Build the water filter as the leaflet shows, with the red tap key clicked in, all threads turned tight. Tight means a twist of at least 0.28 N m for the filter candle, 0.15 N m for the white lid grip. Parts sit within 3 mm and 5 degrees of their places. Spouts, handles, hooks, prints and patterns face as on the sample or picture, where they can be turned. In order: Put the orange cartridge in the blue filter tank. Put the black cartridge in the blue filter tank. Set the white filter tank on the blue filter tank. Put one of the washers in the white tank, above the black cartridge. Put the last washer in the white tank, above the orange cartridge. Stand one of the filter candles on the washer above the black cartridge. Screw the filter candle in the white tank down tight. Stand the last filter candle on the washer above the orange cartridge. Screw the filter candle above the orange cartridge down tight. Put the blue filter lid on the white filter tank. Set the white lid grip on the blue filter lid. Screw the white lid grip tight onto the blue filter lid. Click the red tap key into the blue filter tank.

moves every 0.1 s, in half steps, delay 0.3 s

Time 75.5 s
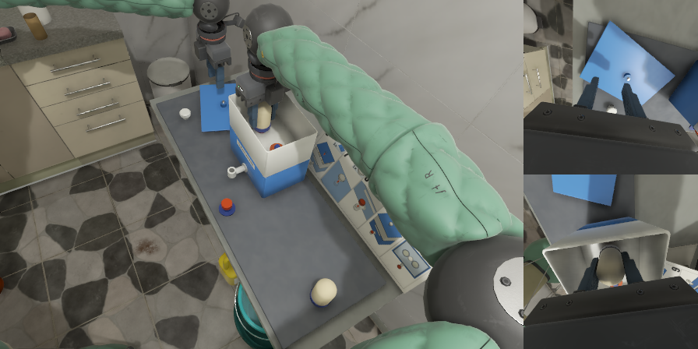C555 R510634376500600500587500549038e554563258 L479648425500600500548500412042e354580406

R500506497500568500500
R500506497500566500500
R500506497500566500500e488494514
R500506497500568500500
R500506497500568500500
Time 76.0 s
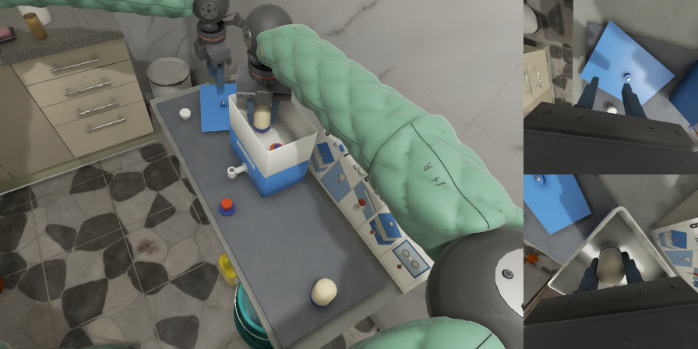C555 R510634376500600500600500496038e553560258 L479648425500600500548500412042e354580406

R500506497500566500500
R500506497500566500500
R500506497500566500500
R500506497500568500500
R500506497500566500500e488494514
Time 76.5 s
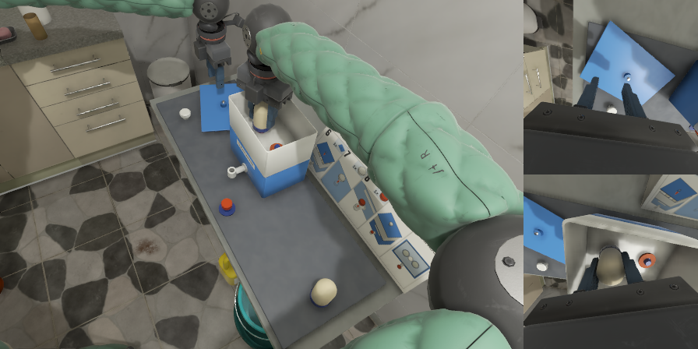C555 R510634376500600500576500435038e551555258 L479648425500600500548500412042e354580406

R500506497500566500500
R500504497500568500500
R500502497500566500500
R500500497500566500500
R500500497500566500500e484488512
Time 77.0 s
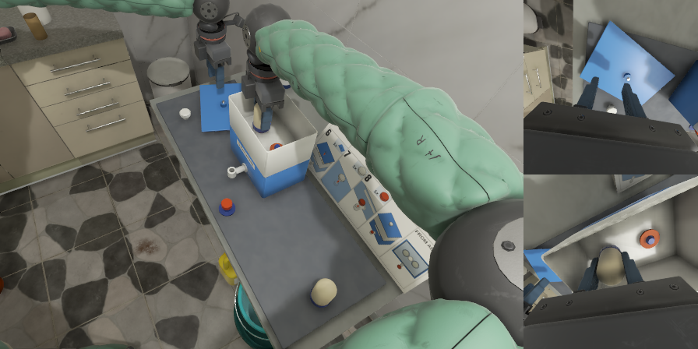C555 R510635376500600500525500403038e548550259 L479648425500600500548500412042e354579406

R500498497500566500500
R500496497500564500500
R500496497500540500500
hold
hold
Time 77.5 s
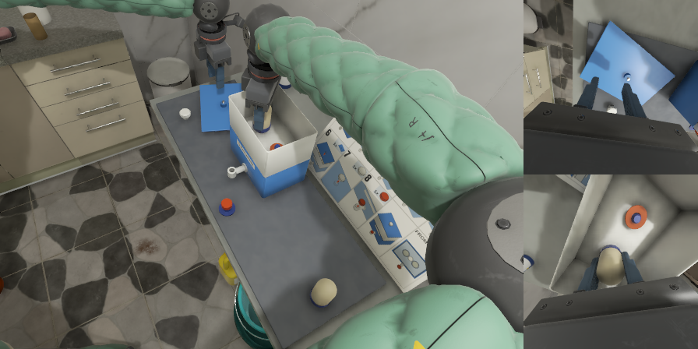C555 R510635376500600500472500404038e545544259 L479648425500600500548500412042e354579406

hold
R499496496500498500511
R499496496500492500500
R500496497500464500500
R500496497500434500500
R500498497501408502500
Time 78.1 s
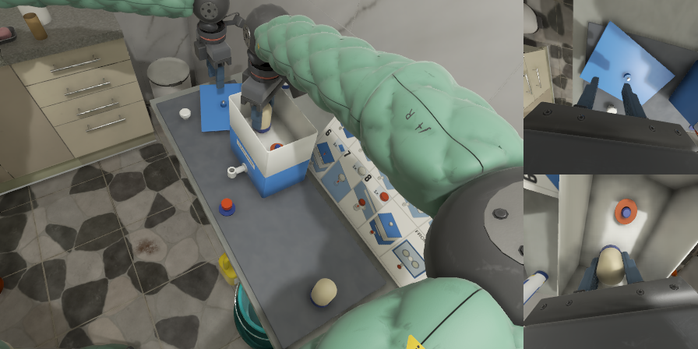C555 R510635376500600500450500413038e544542259 L479648425500600500548500412042e354579406

R500496497501396502500
R500498497500390500500e512546513
R500498497500390500500
R498496497500390500500
R499498496500388500500
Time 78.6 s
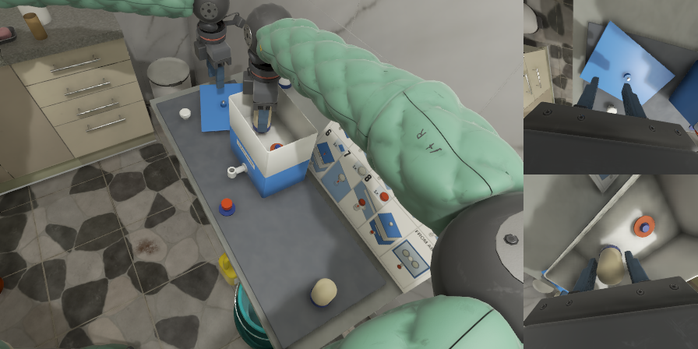C555 R510634376499600500510500400049e548549258 L479648425500600500548500412042e354579406

R500496497502390499500
R500498497500388500500e505538511
R499496498500388500500
R499496498500392500500
R500496497500388500500
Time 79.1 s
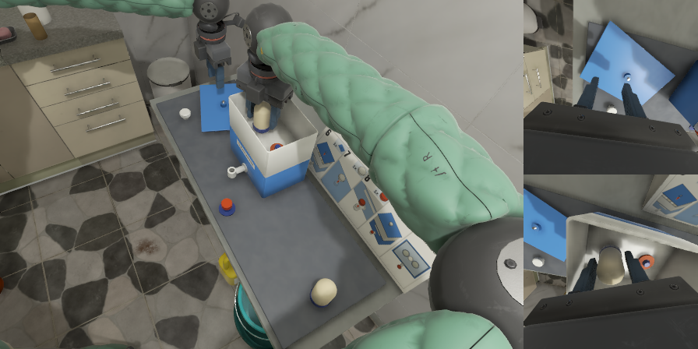C555 R510634376500600499588500453049e552557258 L479648425500600500548500412042e354579406

R500498497501390502500
R500498497500390500500e503532510
R500496497500388500500
R498496497500390500500
R499498496500400500460
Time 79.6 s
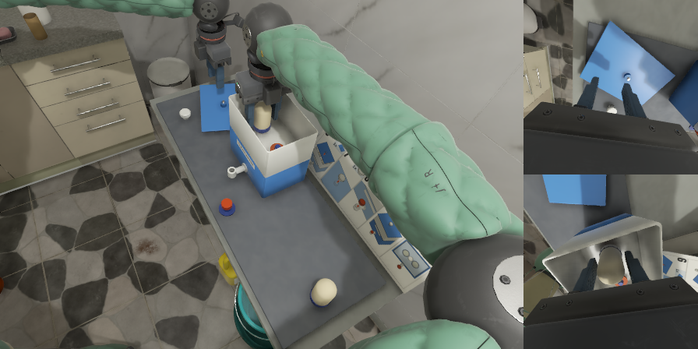C555 R510634376500600500587500549049e554565258 L479648425500600500548500412042e354579406

R500496497500436500460
R500496497501480502460
R500498497501504502500
R499500498500514500500
R499502498500520500500e493504510
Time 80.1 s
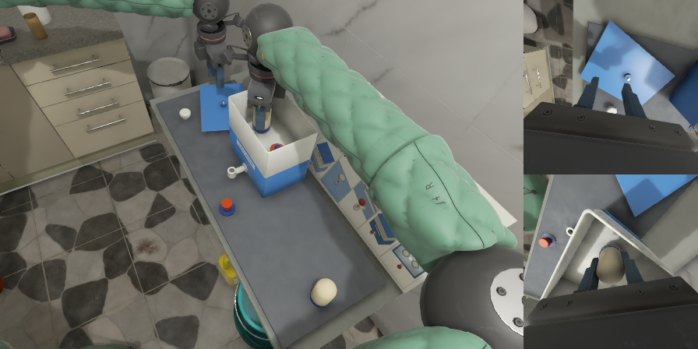C555 R510634376501600500518500598038e555569258 L479648425500600500548500412042e354579406

R500504497501528502500
R500506497501538502500
R500506497501550502500
R500506497501560502500
R500506497500570500500
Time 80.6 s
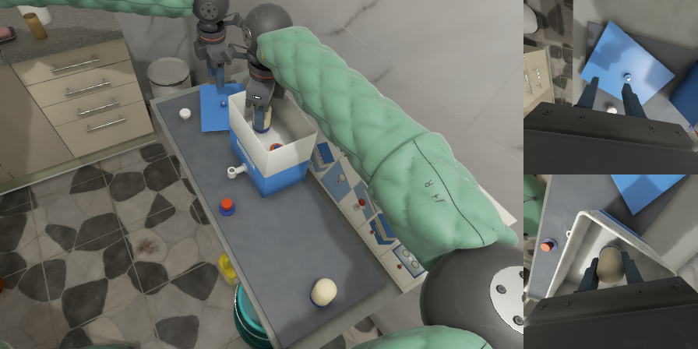C555 R510634376501600500530500595038e555568258 L479648425500600500548500412042e354579406

R500506497500574500500
R500498497500492500500
hold
hold
hold
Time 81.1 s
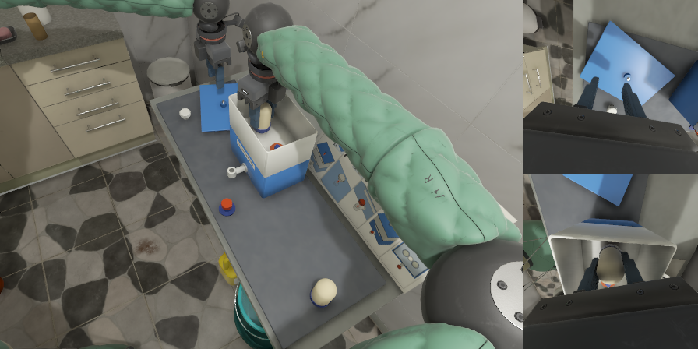C555 R510634376500600500574500568038e554566258 L479648425500600500548500412042e354580406

hold
R499500496500500500500
R499504496500502500500
R499508496500508500500
R499512498500514500500
R499514498500520500500
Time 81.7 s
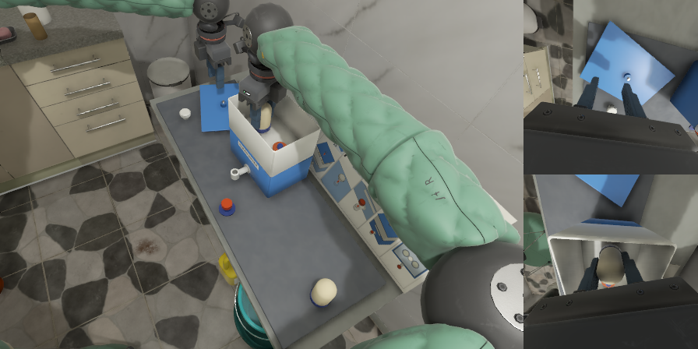C555 R510634376501600500563500578038e555567258 L479648425500600500548500412042e354579406

R498518497500524500500
R498518497500524500500
R499518496501522502500
R499518496501518502500
hold
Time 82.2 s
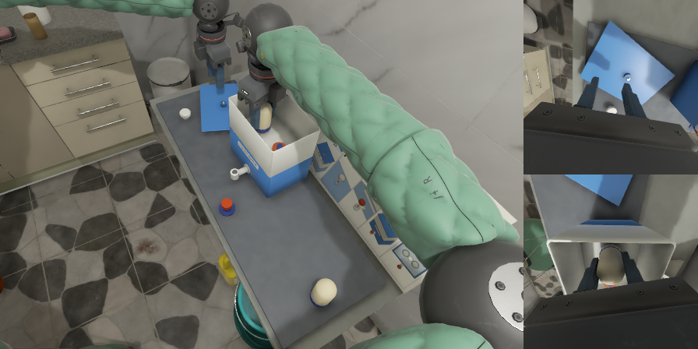C555 R511634376501600499569500572039e554567258 L479648425500600500548500412042e354579406

R499518496500510500500
hold
hold
R500498497500500500500
hold
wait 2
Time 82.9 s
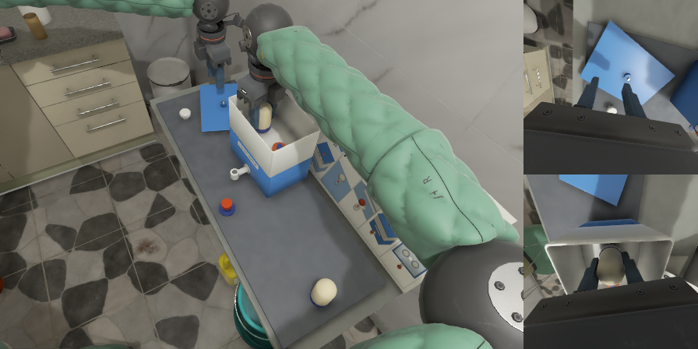C555 R511634376501600500573500568038e554567258 L479648425500600500548500412042e354580406

R499496496500500500500
hold
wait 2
R499496498500500500511
hold
hold
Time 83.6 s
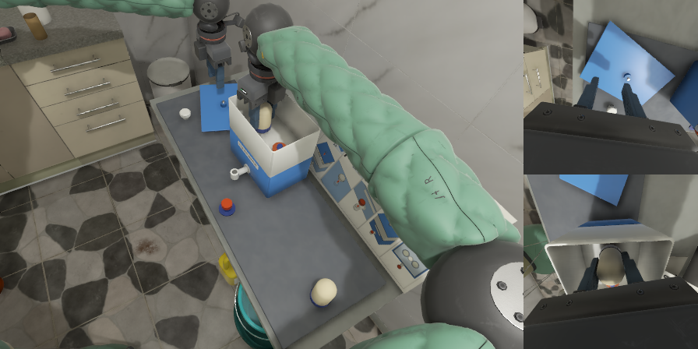C555 R511634376501600500573500568038e555567258 L479648425500600500548500412042e354579406

hold
hold
R499496496500506500500
R499488496500508500500
R499460496
R500428497
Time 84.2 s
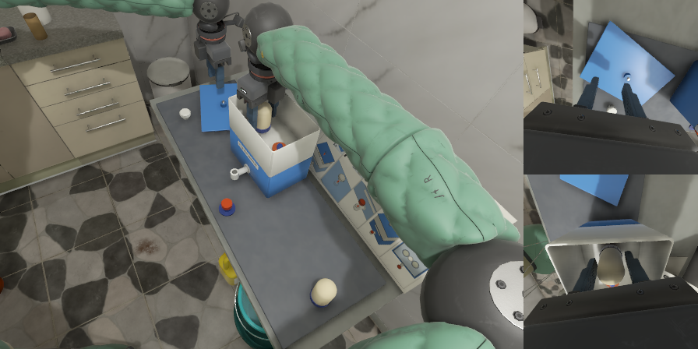C555 R510634376501600499573500568049e555567258 L479648425500600500548500412042e354579406

R500402497500492500500
R500390493500482500514
R506390478501474502500
R514408458501468502500
R527454428500462500500e529494449
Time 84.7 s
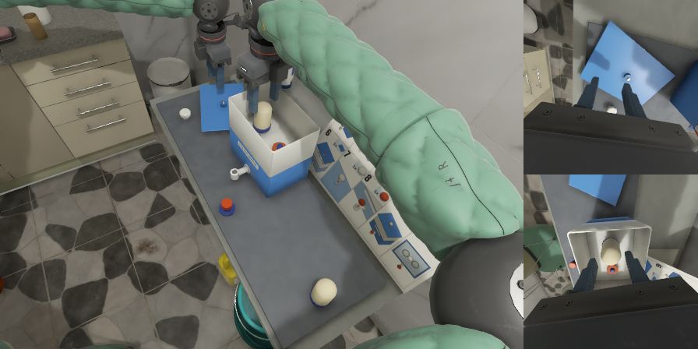C555 R510622376501600499574500567049e553561257 L479648425500600500548500412042e354579406

R532500405500458500500e545514430
R538526393500454500500e554532418
R537534394500450500500e553540419
R535538398498448501500e548544420
R535540398498448501500e544546418
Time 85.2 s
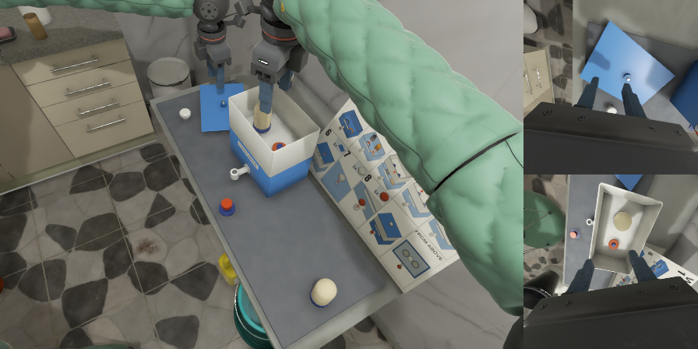C555 R516606360500600500547499588063e559555243 L479648425500600500548500412042e354580406

R536540397498448501500e541546413
R537538394500448500500
R533536396500450500500
R536538397498450501500
R536538397498454501500e522540405
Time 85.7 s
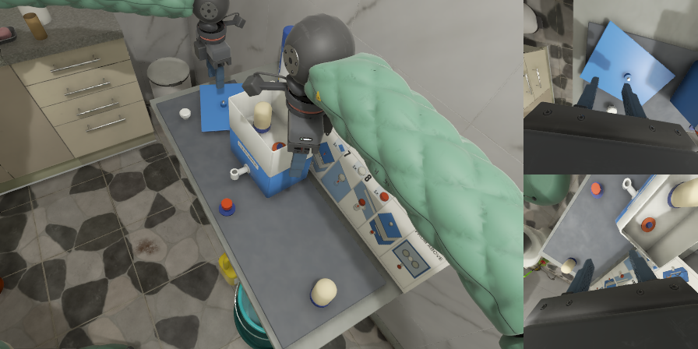C555 R525617333500600500501500600063e572564218 L479648425500600500548500413042e354580406

R535538395500458500500
R535536395499464498500
R536538400497470500500
R533540409498476501500e503536409
R527542421500482500500e499534421
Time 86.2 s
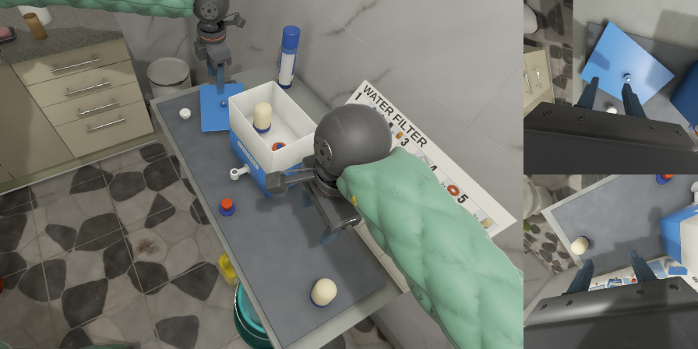C555 R534627306500600501460499592063e578574190 L479648425500600500548500412042e354580406

R517542448e499526451
R508538474
R501524492498500501500
R499510498
hold
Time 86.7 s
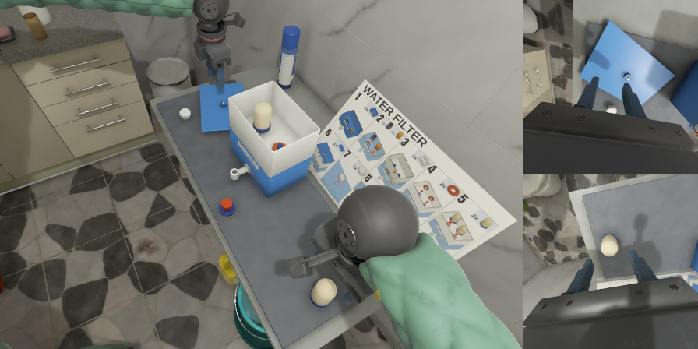C555 R541638287500600500446500584063e579582167 L479647425500600500548500413042e354580406

hold
hold
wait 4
R500498500
hold
R497498500
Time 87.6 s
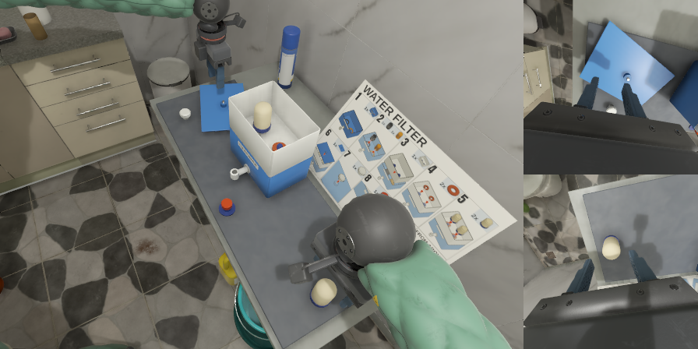C555 R541641287500600500446500584063e579584166 L479648425500600500548500412042e354580406

hold
R499498498
R500500497
R499510498
R499522498502502499500
R499536498
R499546498
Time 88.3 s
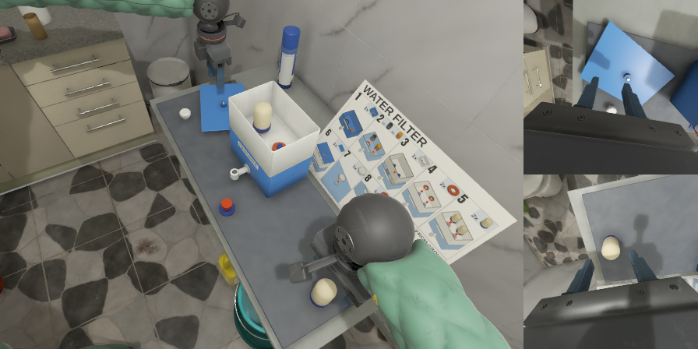C555 R541641287500600500446500584063e579584166 L479648425500600500548500412042e354580406

R499550498
R499548498e503520510
R499542498
R499536498
R499524498
